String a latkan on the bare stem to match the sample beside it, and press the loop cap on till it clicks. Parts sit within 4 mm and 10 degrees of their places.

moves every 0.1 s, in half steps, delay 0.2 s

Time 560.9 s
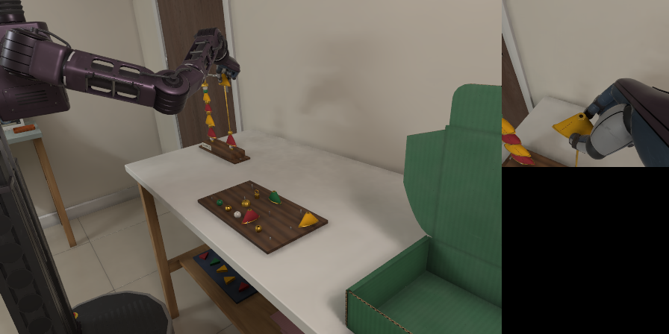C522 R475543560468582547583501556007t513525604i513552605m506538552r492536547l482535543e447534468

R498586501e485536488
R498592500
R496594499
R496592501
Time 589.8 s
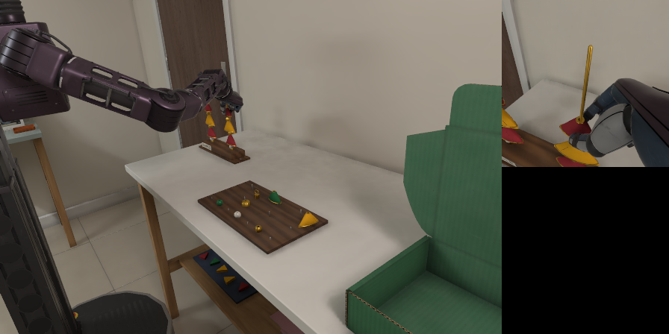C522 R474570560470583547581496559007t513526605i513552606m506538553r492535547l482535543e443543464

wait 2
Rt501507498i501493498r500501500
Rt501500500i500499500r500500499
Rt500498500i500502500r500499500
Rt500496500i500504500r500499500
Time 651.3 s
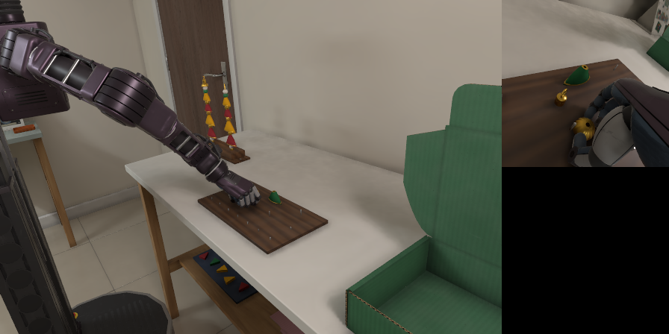C522 R488612461511597523590500457012t514521591i515555592m505536560r492534554l482533548e439526415

Ri501492497m500500497r500500498l500500498
hold
Rm500500497r499500498l500500498
R498496501
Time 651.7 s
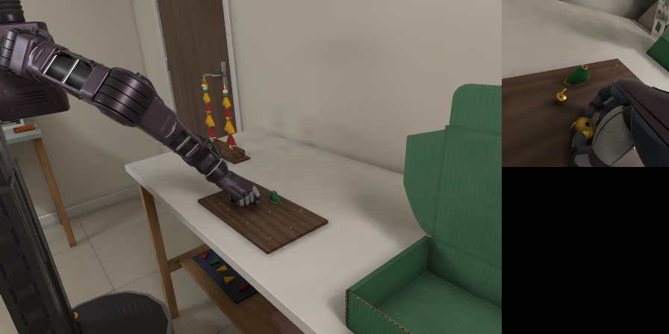C522 R488612461511597523590500457011t514522591i515555592m505537556r492534551l482533546e439526415

R498480501m500500498r500500498l500501498
R499460504e499478487
R497434520500496500500e502466486
R496418538500490500500m500501499r500501499l500501499e504462491
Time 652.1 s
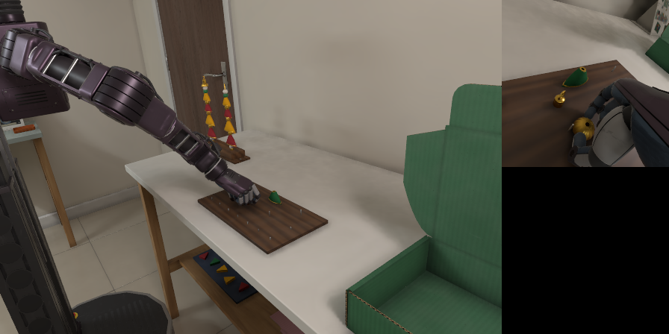C522 R488608461511597523590500457011t514522591i514555592m505537554r492534549l482534544e439524413

R493418566500480500500
R490426586500474500500
R489432600500470500500
R489434600500470500500r499501499
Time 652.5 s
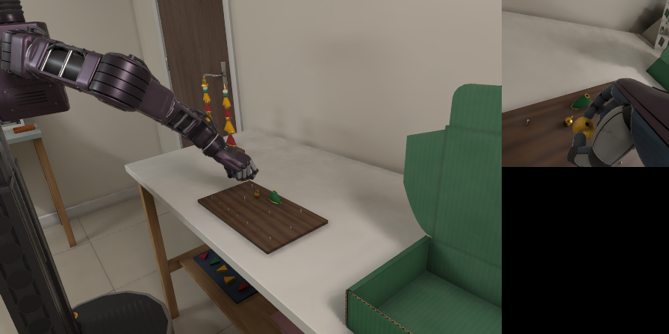C522 R487594470509597524594500466012t514522591i514555592m505537553r492535548l482535543e440518412

R489432600500468500500e526476542
R489432600500468500500e527472546
R489432600500468500500e526472550
R489434598500470500500e525474556
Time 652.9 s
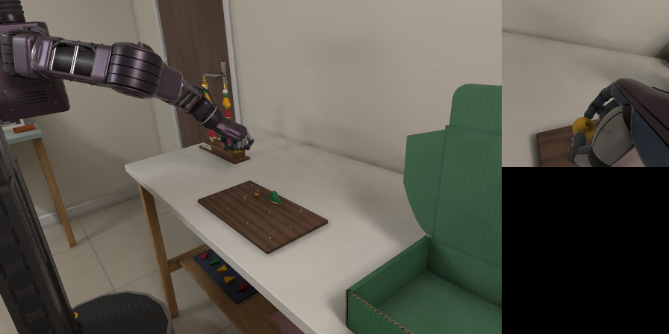C522 R485581491503597526599500486012t514522591i514555592m505538553r491535547l482535543e445515419

R489432600500470500500e523470555
R488430602500468500500e521466561
R489430600502468500500e519464563
R489430600502470500500
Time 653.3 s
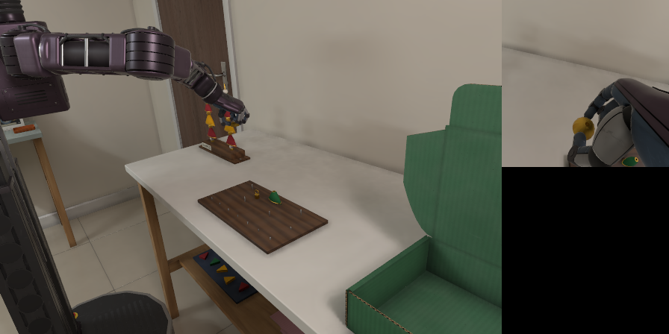C522 R482566513497597525599500511012t514522591i514555592m505538553r491535547l482535543e451507434

R489432600500470500500
R487432600500468500500
R487434600500468498500
R487438600500470498500
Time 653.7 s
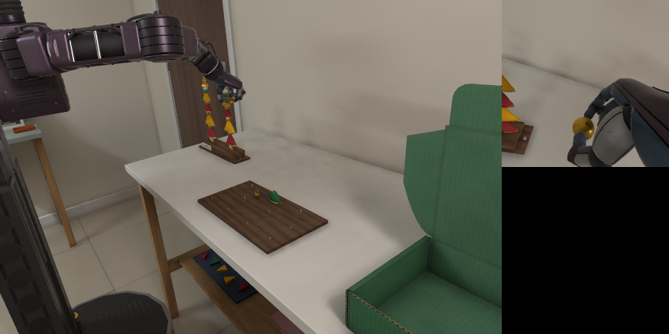C522 R481554531492597524596501529012t514522591i514555592m505538553r491535547l482535543e453502444

R489454600502472500500e496478581
R487470598502474500500
R490486578500480498500
R492498556500486498500
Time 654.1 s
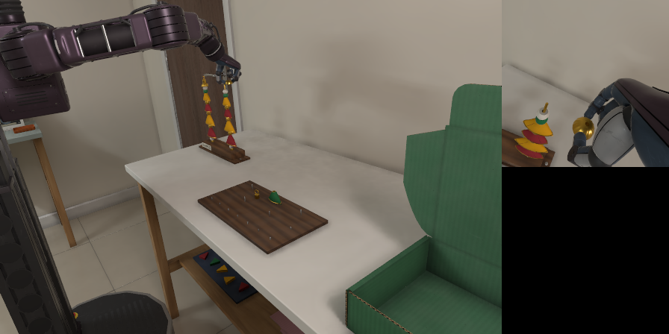C522 R478543553486597522586501551012t514522591i514555592m505538553r491535547l482535543e453496464

R495502528
hold
hold
hold
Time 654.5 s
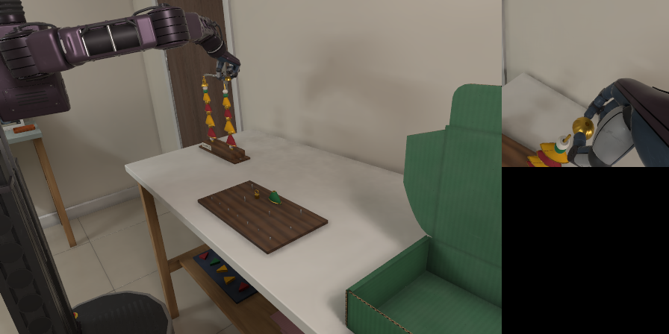C522 R478542561485597521583500556012t515522591i514555592m505538553r491535547l482535543e452497471

hold
hold
R496500499
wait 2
Rt500506498i502491496r500501500
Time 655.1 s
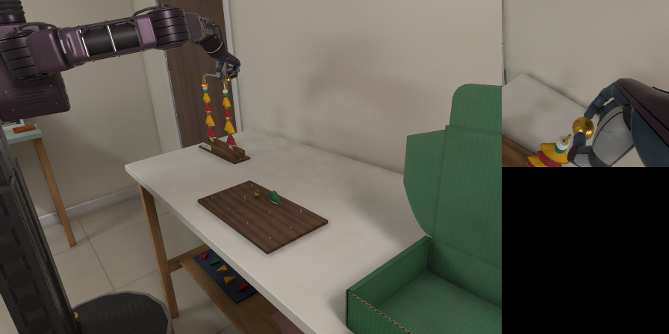C522 R478542561486597521583500556012t515522591i514555592m505538553r491535547l482535543e452497471

hold
hold
R486500505
R476500506
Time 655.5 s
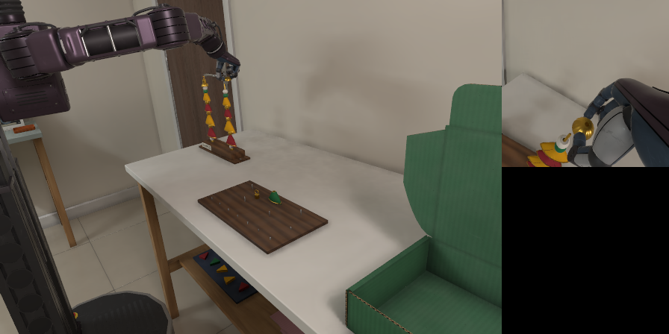C522 R477543560486597521583500556012t515522591i515554592m505538553r491536547l482535543e452497471

R478506505
R487512503
hold
hold
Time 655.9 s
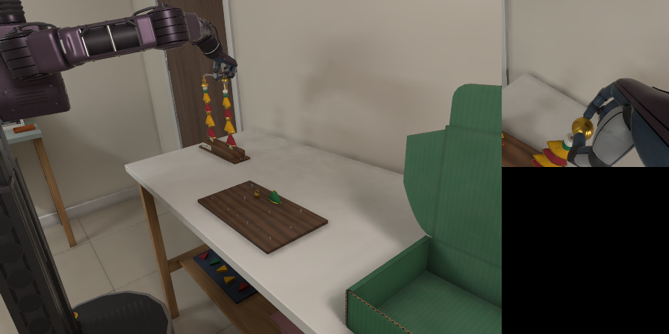C522 R474543561486597521583500556012t514522591i515554592m505538553r491536547l482535543e452498471

hold
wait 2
R500500500
hold
R500504500
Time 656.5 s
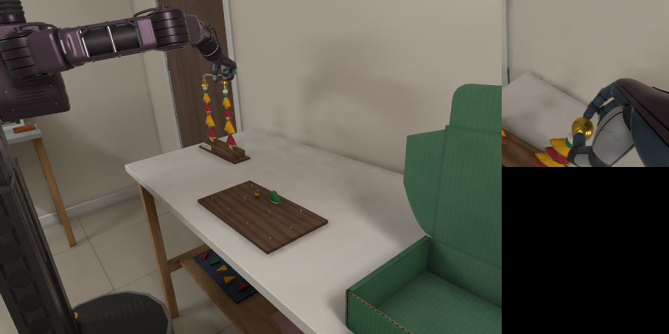C522 R474544561486597521583500556012t514522591i515554592m505538553r491536547l482535543e452498471

R498508501
R496514501
R496520501
R498522501
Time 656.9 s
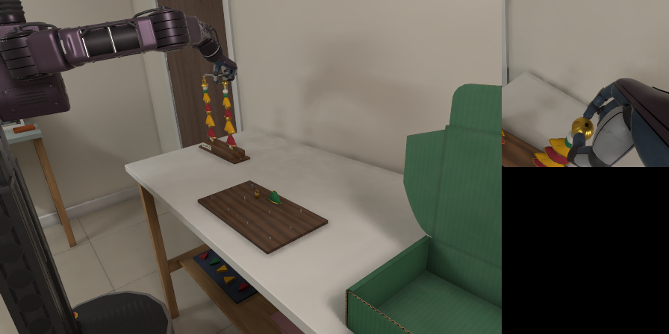C522 R475546561486597521583500556012t514522592i515554592m505538553r491536547l482535543e452499471

R498522501
hold
R496504501
hold
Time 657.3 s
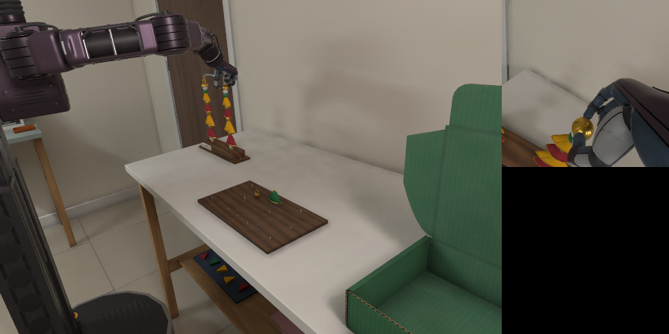C522 R475550561486597521583500556012t514522592i515554592m505538553r491536547l482535543e452501471

hold
Ri501492496
Rt500506498i500494499
Rt501500506i499502508m500500502
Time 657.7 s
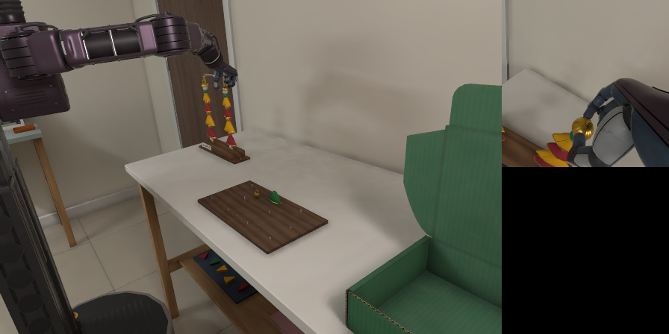C522 R475550561486597521583500556012t515522591i515554592m505538553r491536547l482535543e452501471

Rt498487513i497519514m500499505r500499502l500500501
Rt498474512i497531510m500500505l501498502
Rt499474506i499528502m500500505r500499504l500499503
Rt500481500i501516498m500500505r500498506l500499506
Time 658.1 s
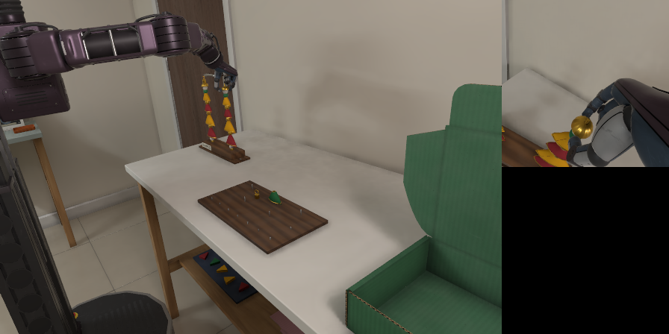C522 R475551561486597521583500556033t513510604i512573606m505537557r491535549l482534544e452502471

Rt500491499
Rt499495499m500500503r500499504
hold
hold
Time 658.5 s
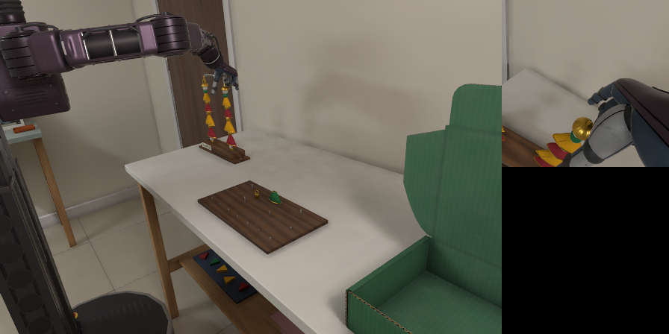C522 R474551561486597521583500556059t513491604i513589604m505537561r491533554l482533549e452502471

Rl501500500
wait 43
R508492485t500506501i500489501e503492488
R519486468t500511501i500483501e506486470
R533482442t500515501i500484501e509488451
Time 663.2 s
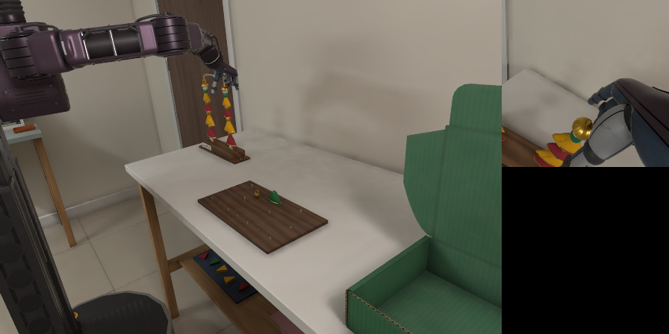C522 R475551561486597521583500556060t513490603i513589604m505537563r491533555l482533550e452502471

R540490424500498500500t500512500i500486500e509498432
R538510409500496500500t500512500i500487500e507510415
R527536404500492500500t500512500i500488500e503518410
R521554402500490500500t500511500i500495500
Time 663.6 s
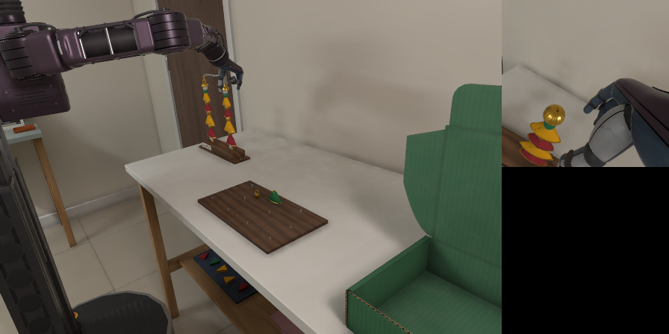C522 R482548549486597522583500556034t513506605i513567605m505537563r491533555l482533550e454500457

R519560404500490500500t500510500i500496500
R517562401498492501500t500502500i500499500
R517562401498492500500t500502499i500493499m500500499r500500499
R517562401500492500500t500504500i500497500m500499500r500501500
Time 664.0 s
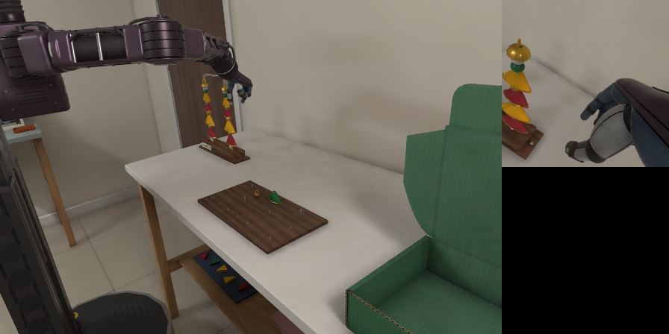C522 R487559529484597521579500562017t513518605i513559605m505537563r491533555l482533550e453506440

R517562401500490500500t500504499e480520435
R519562402500490500500t500503500
R519560404500492500500t500503499i500497499
R519560402500492500500t500501500i499500500m500501500
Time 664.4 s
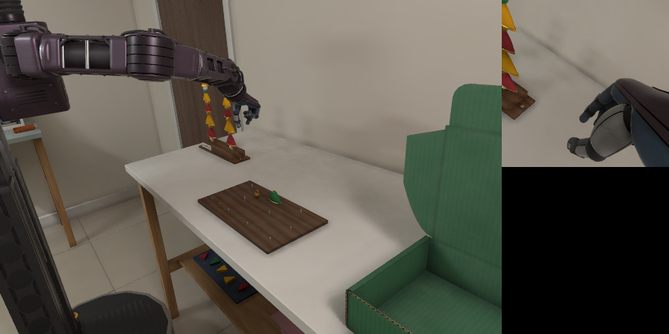C522 R490572508483597519575500567012t513522604i513556605m505536562r492534555l482533550e449511427

R517562401498490500500t500502500i500497500m500501499
R517562401498490500500t501506499i501493499m500500498r500500498l500500498
R519562404500490500500t500499500i500501500m500500501r500499500l500499500
R518558406500492500500m500500501l500500501
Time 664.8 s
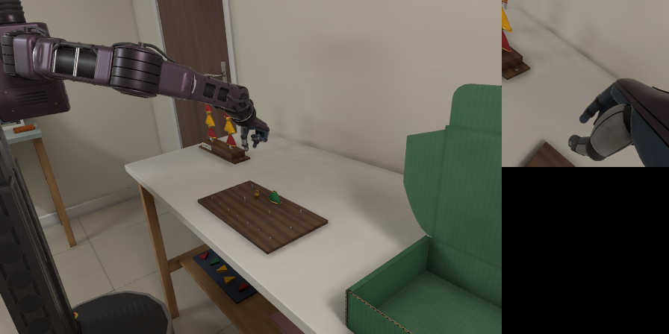C522 R494583491482597519571500570010t513523604i513555605m505537562r492534555l482533550e445516420

R516554413500492498500t499496501r500500501
R511542433499492498500
R508530454
R502514478
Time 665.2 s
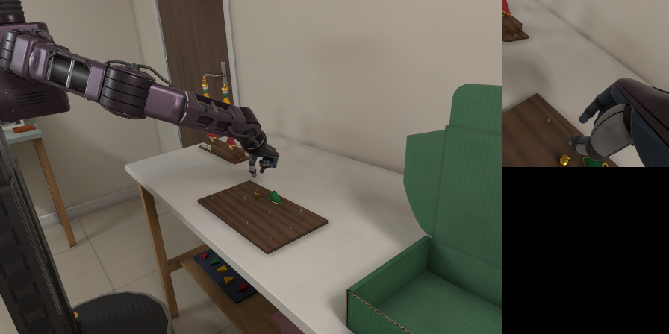C522 R498595471480596518567500574010t513523604i513555605m505537563r492533555l482533550e441524416

R500504494500500500500
hold
hold
hold
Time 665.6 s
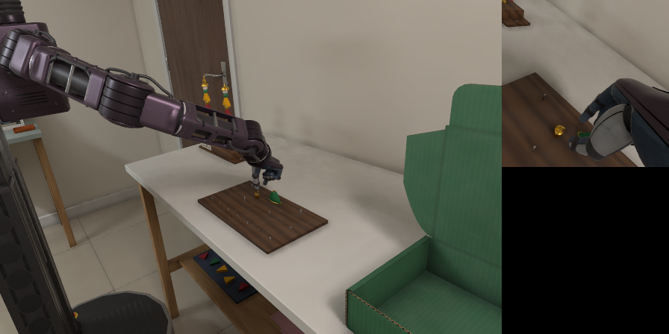C522 R499599465480597517565500576012t513522604i513556605m505537563r492534556l482533550e440527416

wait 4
R492506508
R486516513
R481530516
R481536516e501514513
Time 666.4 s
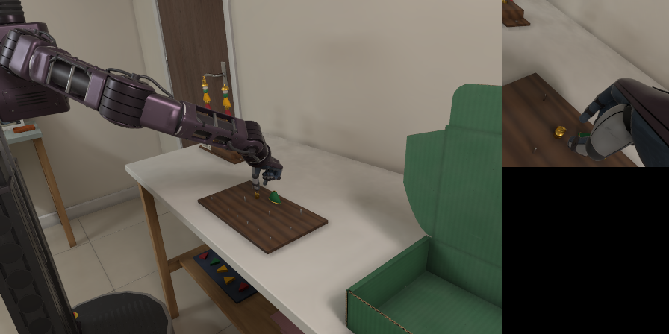C522 R498601466480597517565500576012t513522604i513556605m505537563r492534556l482533550e439528416

R487532511
R492526506
hold
R498504501
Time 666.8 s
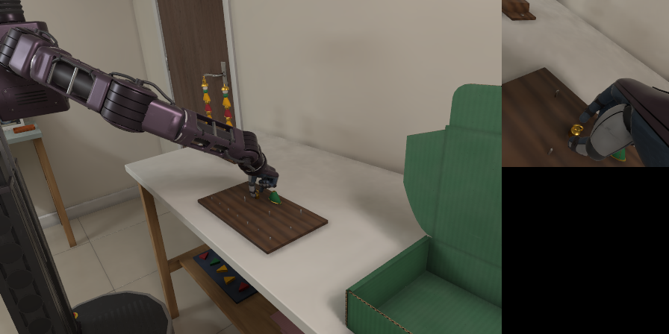C522 R496607468480597517565500576012t513522604i513556605m505537563r492534556l482533550e439530418

R498498501
hold
R498498501
Rt500506500i500496500
hold
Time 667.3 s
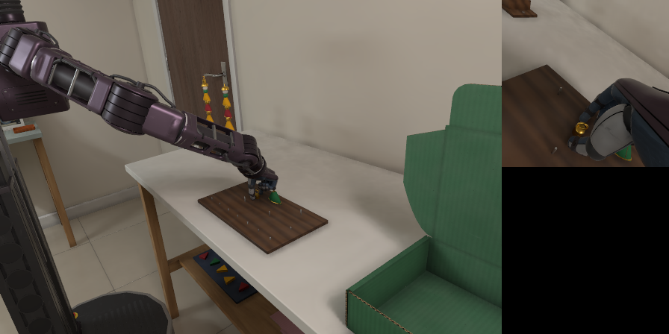C522 R495608469480597517565500576012t513522604i513556605m505537563r492534556l482533550e439531419

Ri500496500
Rt500505500i500496500
Rt500504500i500496500
Rt500500499i500498500
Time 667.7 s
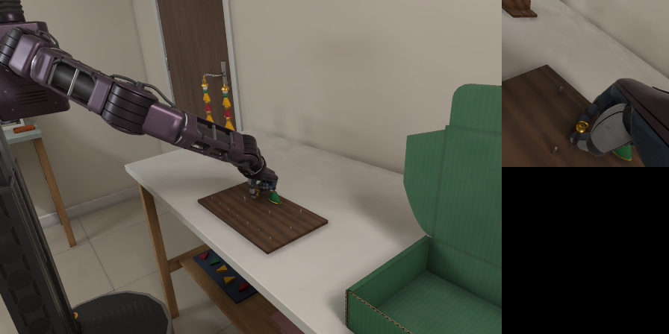C522 R495608469480597517565500576004t513528605i513552605m505537563r492534556l482533550e439531419

Rt501505498i501495498m500500499l500500499
Rt501510496i502490496m500500497r500500498l500500498
Rt501514495i502488495l501500498
Rt501513496m500500497r500500497l501500498
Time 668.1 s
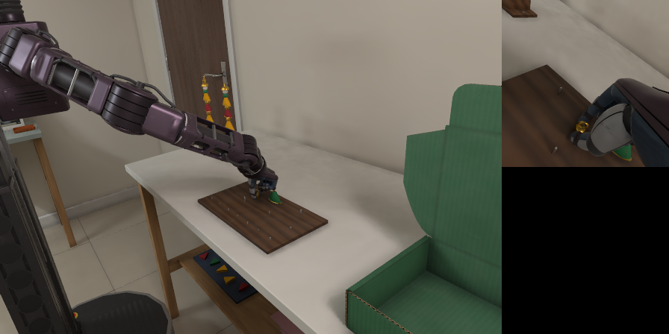C522 R495608469480597517565500576003t513528604i513550605m505537562r492534555l482533550e439531418

Rm500500497l501500498
Ri502489496r500500498
Rm500500497r500500498l500500498
hold
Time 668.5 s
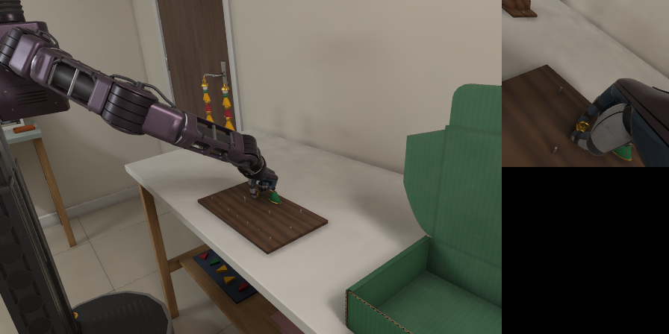C522 R495608469480597517565500576001t512529604i513549605m505537558r492534552l483533547e439531419

Rm500500498r500500498l500500498
R498496501m500500498r500500498
R498480501
R497460503t502512496m500500498r500501498l500501498
R497436514
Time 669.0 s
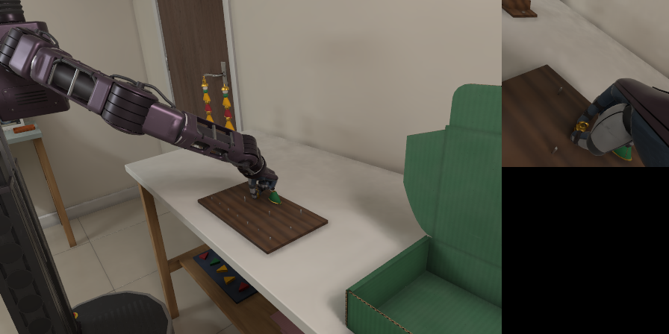C522 R495608469480597517565500576001t512529604i514549605m505537555r492533550l482533545e439530418

R490422530500502500500
R486420556500506500500
R481426576500510500500m500501499r500501499l500501500
R480430588500512500500e519450513
